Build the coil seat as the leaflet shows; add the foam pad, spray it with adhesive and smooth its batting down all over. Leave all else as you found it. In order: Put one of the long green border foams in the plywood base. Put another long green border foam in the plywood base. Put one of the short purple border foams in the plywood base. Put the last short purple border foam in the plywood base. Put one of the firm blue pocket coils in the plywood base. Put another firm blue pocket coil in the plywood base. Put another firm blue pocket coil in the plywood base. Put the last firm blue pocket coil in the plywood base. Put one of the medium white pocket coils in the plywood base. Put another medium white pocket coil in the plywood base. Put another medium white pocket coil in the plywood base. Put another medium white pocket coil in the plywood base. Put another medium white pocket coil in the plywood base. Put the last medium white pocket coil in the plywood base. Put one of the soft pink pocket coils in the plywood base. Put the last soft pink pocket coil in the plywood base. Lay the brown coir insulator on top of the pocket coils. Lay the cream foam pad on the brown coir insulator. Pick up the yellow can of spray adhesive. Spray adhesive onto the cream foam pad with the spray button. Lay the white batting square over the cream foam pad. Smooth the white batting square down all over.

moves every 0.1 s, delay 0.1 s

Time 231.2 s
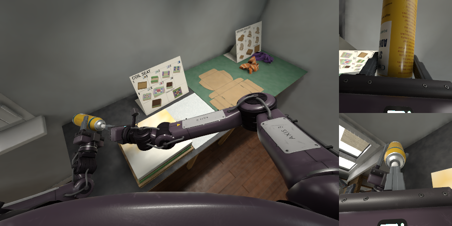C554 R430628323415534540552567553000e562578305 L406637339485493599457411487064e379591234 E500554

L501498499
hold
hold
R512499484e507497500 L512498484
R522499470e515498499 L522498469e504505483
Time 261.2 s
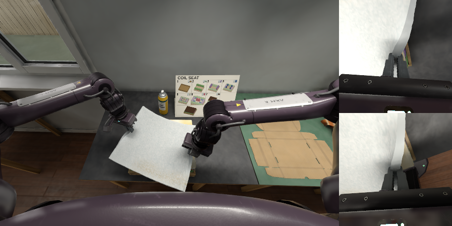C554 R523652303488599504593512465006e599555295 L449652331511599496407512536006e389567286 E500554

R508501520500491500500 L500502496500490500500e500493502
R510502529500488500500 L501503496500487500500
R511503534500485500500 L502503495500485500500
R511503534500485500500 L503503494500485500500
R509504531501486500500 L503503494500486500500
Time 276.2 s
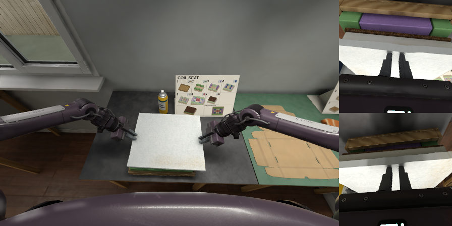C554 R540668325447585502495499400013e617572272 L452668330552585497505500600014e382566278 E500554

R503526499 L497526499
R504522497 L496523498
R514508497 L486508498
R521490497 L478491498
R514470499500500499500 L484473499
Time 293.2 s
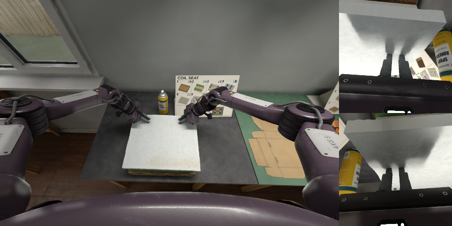C554 R518669356442581502497501400013e592578295 L463669357558581498504500600013e403571296 E500554

R544502497499500493500 L457501499500499508500
R530490498500500495500 L471490499
R515480498 L485480499500500503500e493483500
R505484498 L495483498
R501493497
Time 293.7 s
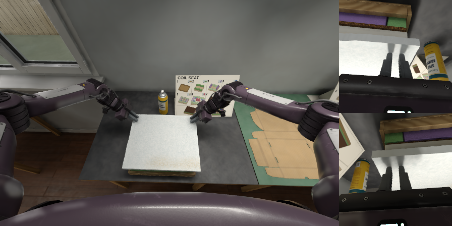C554 R530663355447585502497500400013e599572292 L451663357553585498503500600013e397564293 E500554

hold
hold
L500499499
hold
R504492496500500500540 L496492496500500500540
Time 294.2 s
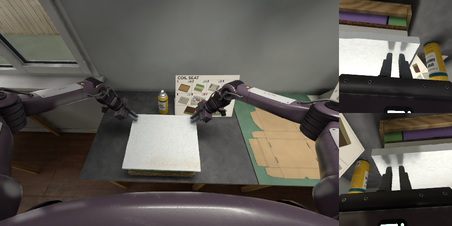C554 R530663355447585502497500400013e599572292 L451663357552585498503500600013e397564293 E500554

R511479492500500500540 L490479492500500500540
R521473484500500500540e520482489 L479473486500500500540
R532475476500500500540e527482479 L468475478500500500540
R538478472500500500540 L461478473500500500540
R539479471500500500540 L459479473500500500540
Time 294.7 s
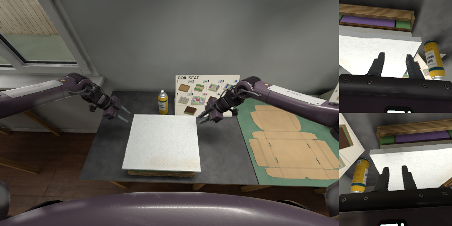C554 R544651346447585502497500400040e613564281 L437651349552585499503500600059e384556282 E500554

R539481472499500500540 L459480475500500500540
R539481474499500500540 L461481476500501500537
R534483477500499500540 L466483479
R526487481500499500540 L474486483
R516491488500500500531 L483491488499500500500
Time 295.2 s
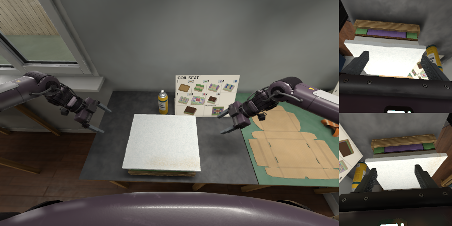C554 R563642333448585502497500400093e624558264 L417641337552585499503499600110e374552268 E500554

R506496495
L499500499
hold
hold
hold
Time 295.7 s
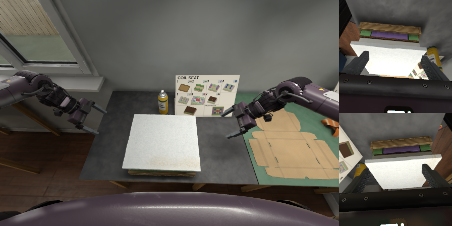C554 R565641332448585502497500400110e625558262 L415641336552585498503500600110e374552266 E500554

hold
R501500497 L500498497
R501500498
L500499499
hold
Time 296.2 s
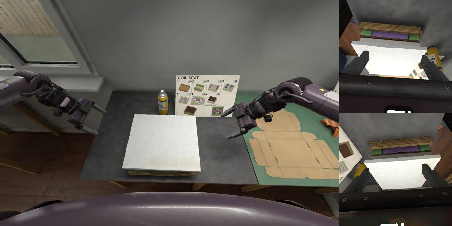C554 R565641332448585502497500400110e625558262 L415641336552585498503500600110e374552266 E500554

hold
hold
hold
hold
hold
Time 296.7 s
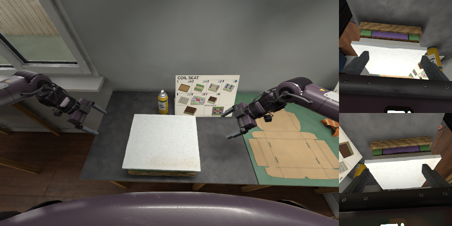C554 R565641332448585502497500400110e625558262 L415641336552585498503500600110e374552266 E500554

hold
hold
hold
hold
hold
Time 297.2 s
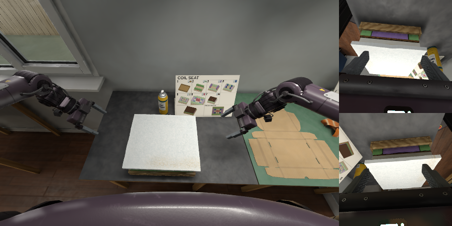C554 R565641332448585502497500400110e625558262 L415641336552585498503500600110e374552266 E500554

hold
hold
hold
hold
hold
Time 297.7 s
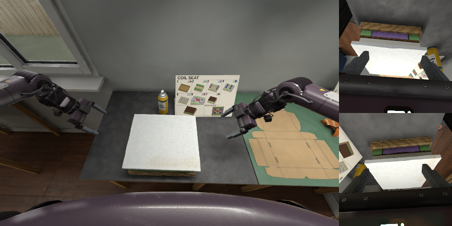C554 R565641332448585502497500400110e625558262 L415641336552585498503500600110e374552266 E500554

done
